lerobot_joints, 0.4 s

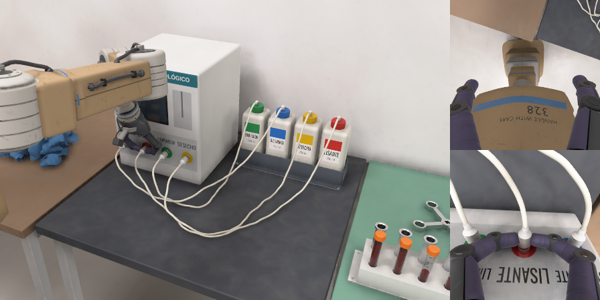R joints 83 30 -94 67 -68 -20 54, 548 -320 77, 32 -12 -94, 34 94 0, 10, tips 0 -14 129, 0 13 130. L joints 155 -18 -137 57 65 96 21, 282 -31 493, 0 0 -100, 0 -100 0, 126, tips 0 75 146, 0 -74 147. Torso joints 495. Camera -465 -602 695, 86 5 -51, 7 -100 2
{"right_j1.pos": 82.8, "right_j2.pos": 29.6, "right_j3.pos": -94.3, "right_j4.pos": 67.0, "right_j5.pos": -67.7, "right_j6.pos": -20.5, "right_j7.pos": 54.5, "right_grip.pos": 8, "right_thumb_x.pos": 0.0, "right_thumb_y.pos": -14.2, "right_thumb_z.pos": 129.2, "right_index_x.pos": 0.0, "right_index_y.pos": 12.7, "right_index_z.pos": 130.0, "left_j1.pos": 155.5, "left_j2.pos": -17.6, "left_j3.pos": -137.0, "left_j4.pos": 56.9, "left_j5.pos": 65.3, "left_j6.pos": 96.4, "left_j7.pos": 20.7, "left_grip.pos": 100, "left_thumb_x.pos": 0.0, "left_thumb_y.pos": 74.6, "left_thumb_z.pos": 146.0, "left_index_x.pos": 0.0, "left_index_y.pos": -74.0, "left_index_z.pos": 146.6, "t1.pos": 495.5}

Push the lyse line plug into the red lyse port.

{"right_j1.pos": 83.5, "right_j2.pos": 30.0, "right_j3.pos": -93.8, "right_j4.pos": 68.2, "right_j5.pos": -69.1, "right_j6.pos": -20.6, "right_j7.pos": 55.4, "right_grip.pos": 12, "right_thumb_x.pos": 0.0, "right_thumb_y.pos": -17.7, "right_thumb_z.pos": 129.1, "right_index_x.pos": 0.0, "right_index_y.pos": 15.4, "right_index_z.pos": 130.0, "left_j1.pos": 155.4, "left_j2.pos": -17.6, "left_j3.pos": -136.9, "left_j4.pos": 56.8, "left_j5.pos": 65.3, "left_j6.pos": 96.4, "left_j7.pos": 20.7, "left_grip.pos": 100, "left_thumb_x.pos": 0.0, "left_thumb_y.pos": 74.6, "left_thumb_z.pos": 146.0, "left_index_x.pos": 0.0, "left_index_y.pos": -74.0, "left_index_z.pos": 146.6, "t1.pos": 495.4}
